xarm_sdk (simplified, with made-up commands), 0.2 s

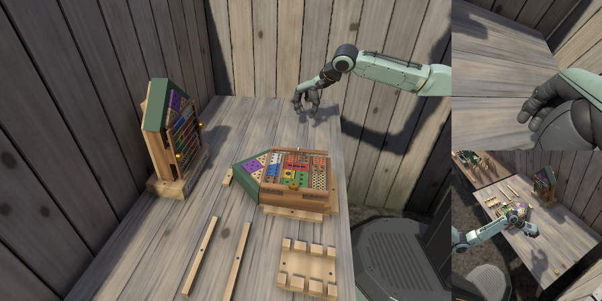R 533 -202 113, -1 1 -100, 65 -76 -2, 37, tips 19 28 149, 31 84 150, 8 84 150, -13 48 79. Base. Camera 698 751 637, 15 -79 -59, -99 -11 -10
arm.set_servo_cartesian([533.1, -202.1, 112.5, -178.9, 0.0, 40.4])
arm.set_gripper_position(270)
arm.move_thumb(19.4, 28.2, 148.5)
arm.move_index(30.8, 83.7, 150.1)
arm.move_middle(7.7, 84.1, 150.3)
arm.move_ring(-13.3, 48.2, 79.4)
base.move(0.0, 0.0, 0.0)

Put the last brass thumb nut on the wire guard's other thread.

arm.set_servo_cartesian([520.5, -261.6, 107.2, -179.4, 0.0, 44.9])
arm.set_gripper_position(269)
arm.move_thumb(19.5, 28.2, 148.5)
arm.move_ring(-13.3, 48.2, 79.5)
